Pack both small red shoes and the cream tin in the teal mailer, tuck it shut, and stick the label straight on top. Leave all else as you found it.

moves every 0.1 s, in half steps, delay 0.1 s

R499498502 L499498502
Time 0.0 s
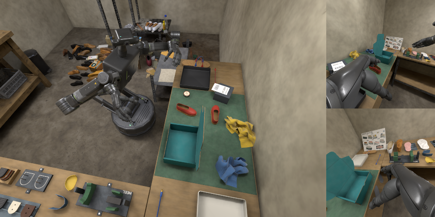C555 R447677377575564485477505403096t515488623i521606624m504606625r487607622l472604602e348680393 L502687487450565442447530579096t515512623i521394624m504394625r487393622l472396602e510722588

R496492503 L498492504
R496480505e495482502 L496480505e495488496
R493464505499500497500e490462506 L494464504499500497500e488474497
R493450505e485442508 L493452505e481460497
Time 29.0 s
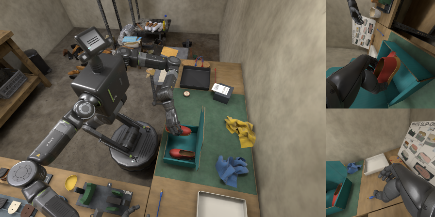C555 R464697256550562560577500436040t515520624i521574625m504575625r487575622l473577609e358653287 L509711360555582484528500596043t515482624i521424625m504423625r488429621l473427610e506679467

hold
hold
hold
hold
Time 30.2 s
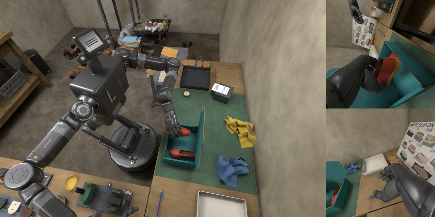C555 R467697259551562560577500436040t515520624i521574625m504575625r487575622l473577609e359654287 L510709361556582487524500597043t514482624i521424625m504423626r487428622l473427610e506679467

R567496572 L509490516
R570498575 L503496508500496500500
R568496574
R561496567
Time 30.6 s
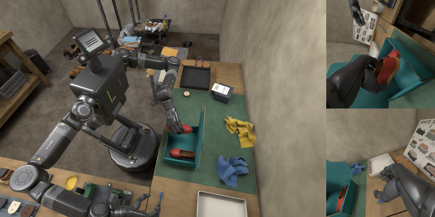C555 R480697273550562560577500436040t515520624i521574625m504575625r487575622l473577609e365658285 L512708364556582489519500598043t515482624i521424625m504423626r487428622l473427610e506678468

R548496554
R533496537
R516496521
R504496509
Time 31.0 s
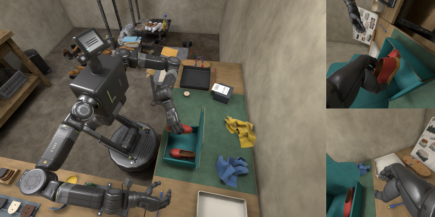C555 R490696283551562560577500436040t515520624i521574625m504575625r487575622l473577609e369663283 L512708364556582489519500598043t515482624i521424625m504423626r487428622l473427610e506678468

hold
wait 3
R498498504
hold
hold
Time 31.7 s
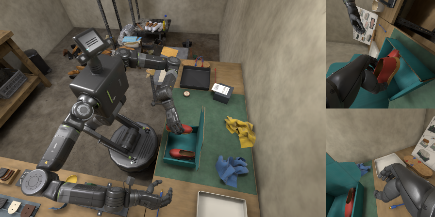C555 R490696283551562560577500436040t515520624i521574625m504575625r487575622l473577609e369663283 L512708364556582489519500598043t515482624i521424625m504423626r487428622l473427610e506678468

hold
L509510498
L522526493
L530548490t502484497
L531562491
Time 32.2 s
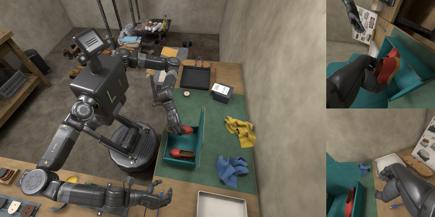C555 R490696283551562560577500436040t515520624i521574625m504575625r487575622l473577609e369663283 L515712362556582490519500598043t515482624i521424625m504423626r487428622l473427610e506681467

L521576494
L509574498
L503568500
L504558502
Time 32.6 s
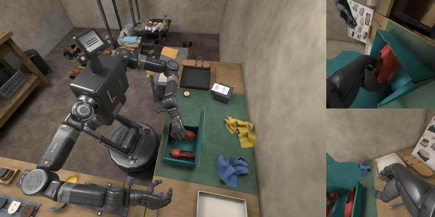C555 R490696283551562560577500436040t515520624i521574625m504575625r487575622l473577609e369663283 L518727361556582490519500598043t516482624i521424625m504424626r487429621l473427610e503689467

L504548502
L501534502
L501518502
hold
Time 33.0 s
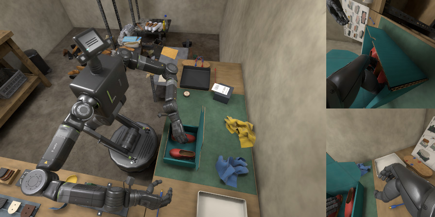C555 R490696283551562560577500436040t515520624i521574625m504575625r487575622l473577609e369663283 L519737361556582489519500598043t516482624i521424625m504424625r487429621l473427610e501693467

hold
L500500503498498501500t500488498i500507499m500504499
Lt500496500i500502500m500501500
Lt500501500i500499500m500499500r500499500
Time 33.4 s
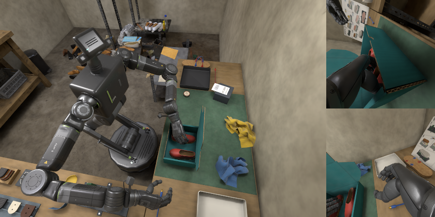C555 R490696283551562560577500436040t515520624i521574625m504575625r487575622l473577609e369663283 L519737361556582489518500598044t515482624i521424625m504423626r487429621l473427610e501693467

L501498504t501501500i500499500m500499500r500498500l500498500
L501496504t501501500i500498500m500498500r500498500l500497500
L500490503t501502500i500498500m500498500r500497500l500496500
L500474503t500506500i500495500m500495500r500493500l500493500e509480498
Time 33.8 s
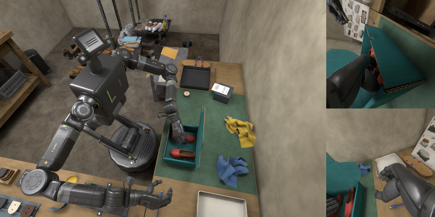C555 R490696283551562560577500436040t515520624i521574625m504575625r487575622l473577609e369663283 L519737361556582489518500598049t516485624i521421625m504420626r487426622l473424610e501693468

L498454501t499506500i500495500r500490500l500491500
L497428502t499504500i500497500
L495410506l500496500
L499412528500494503500t500506500i500495500m500494500r500493500l500494499
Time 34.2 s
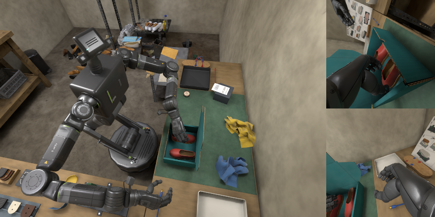C555 R490696283551562560577500436040t515520624i521574625m504575625r487575622l473577609e369663283 L519724361556582489518500598059t515490624i521416625m504416626r487416622l473415610e504686468

L502430556499490508500t500507500i500493500m500493500r500493500l500493499
L509458584498484514500
L512486599498480517500i500498500
L514500608498478517500
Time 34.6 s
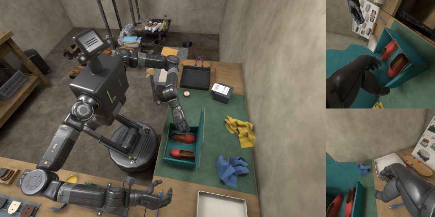C555 R490696283551562560577500436040t515520624i521574625m504575625r487575622l473577609e369663283 L520715376550586494508503600072t515497624i521410625m504410626r487410622l473409609e504682481

L515500609498480517500e478490597
L515500609496480518500e472486599
L514500608497478520500e469482594
L514502608499478518500
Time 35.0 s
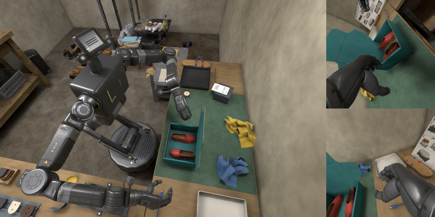C555 R490696283551562560577500436040t515520624i521574625m504575625r487575622l473577609e369663283 L523715399539592498492505600072t515497624i521410625m504410626r487410622l473409609e499679501

L517498608498478517500
L517500608496480518500
L516500611496480518500
L516502611499478518500
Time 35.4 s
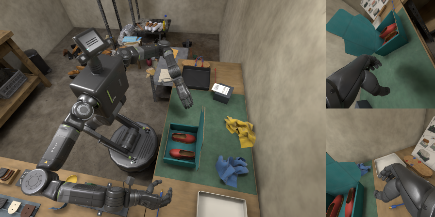C555 R490696283551562560577500436040t515520624i521574625m504575625r487575622l473577609e369663283 L526716421527596501477506597072t515497624i521410625m504410626r487410622l473409609e488675519

L516502611499478518500
L517502608496478518500
L517500608498480517500
L515502606498480517500
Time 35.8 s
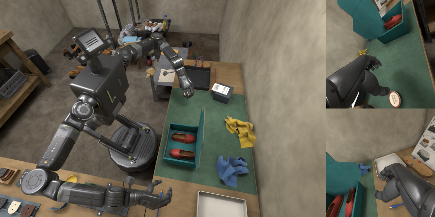C555 R490696283551562560577500436040t515520624i521574625m504575625r487575622l473577609e369663283 L529716443515599502462504592072t515497624i521410625m504410626r487410622l473409609e476669533

L515500599498482517500
L512500576498484514500
L510500553499490508500
L504500525501496504500
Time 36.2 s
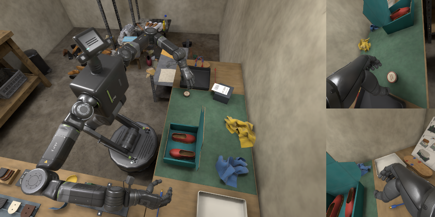C555 R490696283551562560577500436040t515520624i521574625m504575625r487575622l473577609e369663283 L531716460505600502452501588072t515497624i521410625m504410626r487410622l473409609e467664539

L502500509501498502500
hold
hold
hold
hold
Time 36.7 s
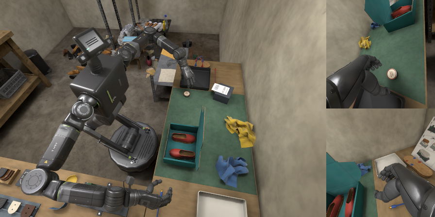C555 R490696283551562560577500436040t515520624i521574625m504575625r487575622l473577609e369663283 L531717461504600502451500587072t515497624i521410625m504410626r487410622l473409609e467663539

hold
L499500498
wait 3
Li500499500
Lt500503500i501495501m500497500r500507499l500499500
Lt500509500i501493501m501492500r501528491l502518502
Lt500513499i502488499m502488500r502546469l506544490
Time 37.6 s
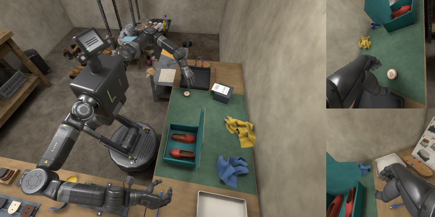C555 R490696283551562560577500436040t515520624i521574625m504575625r487575622l473577609e369663283 L531717461504600502451500587077t515499624i522406626m504408626r487415621l473410609e467664539

Lt500511499i502492499m502488500r502539453l507551464
Li501493498r501520459l503529451
Lt500502499r501504480
Ll499496487
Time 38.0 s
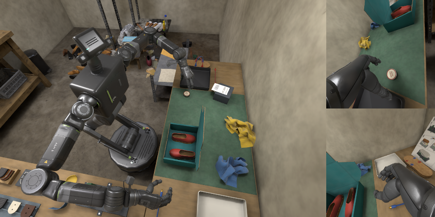C555 R490696283551562560577500436040t515520624i521574625m504575625r487575622l473577609e369663283 L531717461504600502451500587096t515511623i523396625m506395626r489460572l479463568e467664539

Lr501500498l500499497
Lt500501500i501496499r500499496l501500498
hold
Lr500500498
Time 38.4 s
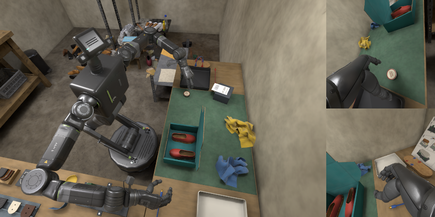C555 R490696283551562560577500436040t515520624i521574625m504575625r487575622l473577609e369663283 L531717461504600502451500587096t515513623i523397625m506394626r490460567l479461560e467664539

hold
L502504499t500496502i500505501m500504500
L504518495t500490502i500511501m500509500
L506538488t500487501i500511500m500511499
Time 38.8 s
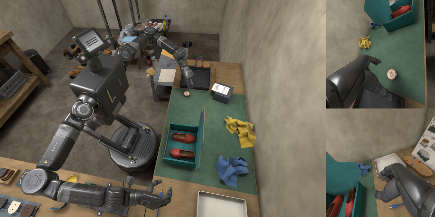C555 R490696283551562560577500436040t515520624i521574625m504575625r487575622l473577609e369663283 L531718460504600502451500587094t515509624i524402627m506399626r490460566l479461560e468664539

L511560482t500488501m500511500
L511572479t500492500i500507499m500511500
L510574480i500510500m500512500e524522482
L508564487t500498498i500505500m500505500
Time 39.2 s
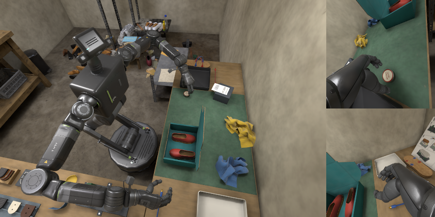C555 R490696283551562560577500436040t515520624i521574625m504575625r487575622l473577609e369663283 L533732456504600502451500587067t515496625i524414625m506414625r490460566l479461560e472669535

L505544494t500493499i500504500m500504500
L500526500t500497500i500502500m500503500r500500499
L498510501i500501500m500501500
Lt500496500i500505500m500505500
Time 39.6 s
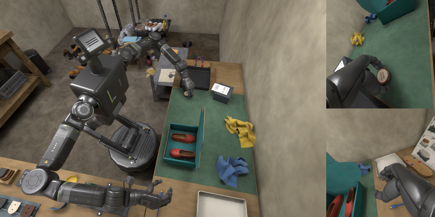C555 R490696283551562560577500436040t515520624i521574625m504575625r487575622l473577609e369663283 L533739455504600502451500587060t515492624i524417625m506418625r490460566l479461560e474671534

L500502500m500505500
Lt500495500i500505500m500505500
L500502500t500495500i500505500m500505500
Li500505500m500505500
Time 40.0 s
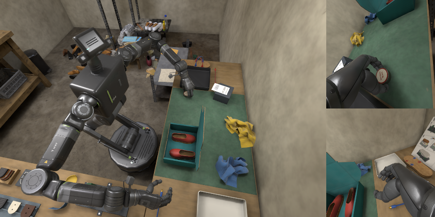C555 R490696283551562560577500436040t515520624i521574625m504575625r487575622l473577609e369663283 L533739455504600502451500587048t515487624i524424626m506424626r490460566l479461560e474671534

Lt500501500i500502500m500505500
L498502501t500494499i500502499m500502499
Lt501486498i499505499m500504498r500500498l500500498
Lt501480498i499507499m500507498r500500497
Lt501482498i499508499m500508498r500500497l501500497
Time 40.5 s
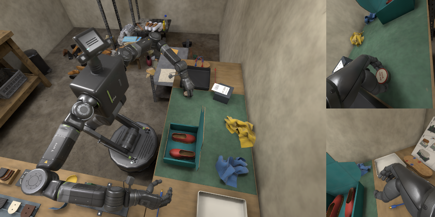C555 R490696283551562560577500436040t515520624i521574625m504575625r487575622l473577609e369663283 L533740455504600502451500587045t515485624i524424625m506425625r490460564l479461558e474671534

Lt501482498i499510499m500509498r500500497
L502498499r500500497l501499497
L500484500t502482497r500500497
L500462500
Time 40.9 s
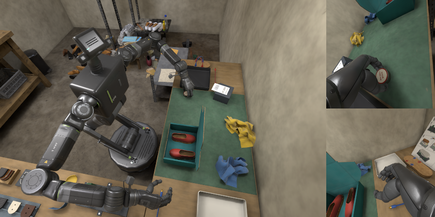C555 R490696283551562560577500436040t515520624i521574625m504575625r487575622l473577609e369663283 L533739455504600502451500587045t515485624i524425626m506425625r490460560l479460555e474671534

L500434497i499509498r500499497l500500498
L500416493500498500500
L493420465500492500500
L485440431500484500500r499499498l500499498
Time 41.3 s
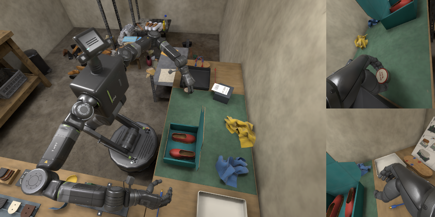C555 R490696283551562560577500436040t515520624i521574625m504575625r487575622l473577609e369663283 L533724452505600502449500586045t515485624i524425625m506426625r491459558l479460553e474668535

L480466405500478500500
L479480393500476500500
L478488389500474500500r500498499l500499499
L475490388500472500500e571530411
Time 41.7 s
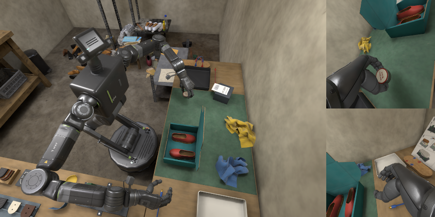C555 R490696283551562560577500436040t515520624i521574625m504575625r487575622l473577609e369663283 L529719432504600503436500577045t515485624i524425625m506426625r490458556l478459551e486674523

L475492388500472500500e569528400
L477490390500474500500e565526390
L477492390498474501500e558526378
L477490390498474501500
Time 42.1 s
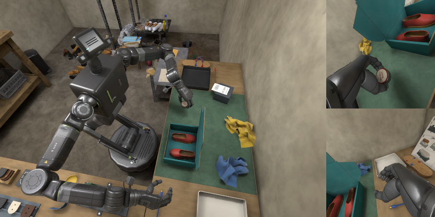C555 R490696283551562560577500436040t515520624i521574625m504575625r487575622l473577609e369663283 L524718408503600504422500563045t515485624i524425625m506426625r490457556l478458551e499680501

L477490390500474500500
L475490391500474500500
L474490389500474500500
L475488391499474498500e508496361
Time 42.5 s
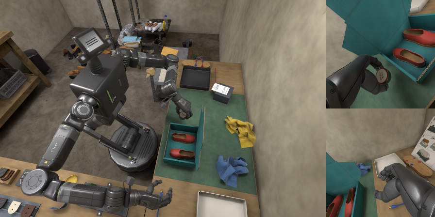C555 R490696283551562560577500436040t515520624i521574625m504575625r487575622l473577609e369663283 L519716385502600505412499547045t515485624i524425625m506426625r490457556l478458551e505683473

L475488391499474498500e496490362
L476490393500474500500e484488364
L476490395500474500500e472488368
L477492400499476498500e465486378
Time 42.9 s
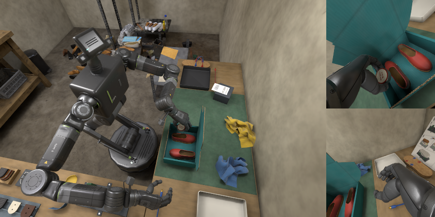C555 R490696283551562560577500436040t515520624i521574625m504575625r487575622l473577609e369663283 L514714362501600506405499530045t515485624i524425625m506426625r490457556l478458551e502680445

L480490417499480498500e468476401
L485492441500486500500e477468430
L494494472e488474464
L497496492497498500500e496486485
